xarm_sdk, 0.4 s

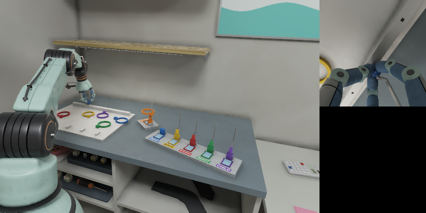R 628 326 54, 20 -2 -98, 98 -2 20, 6, tips 0 -6 145, 13 7 145, -11 6 145. Base. Camera -365 -470 487, 89 28 -35, 31 -95 4
arm.set_servo_cartesian([628.3, 325.8, 54.4, 168.3, 0.7, 88.9])
arm.set_gripper_position(38)
arm.move_thumb(0.0, -6.0, 145.3)
arm.move_index(12.6, 6.7, 145.4)
arm.move_middle(-11.4, 6.5, 144.7)
base.move(0.0, 0.0, 0.0)

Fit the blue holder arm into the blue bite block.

arm.set_servo_cartesian([589.6, 313.7, 86.0, 168.2, 0.6, 87.7])
arm.set_gripper_position(0)
arm.move_thumb(0.0, 3.7, 139.7)
arm.move_index(2.0, 1.3, 139.6)
arm.move_middle(-0.5, 1.1, 138.9)
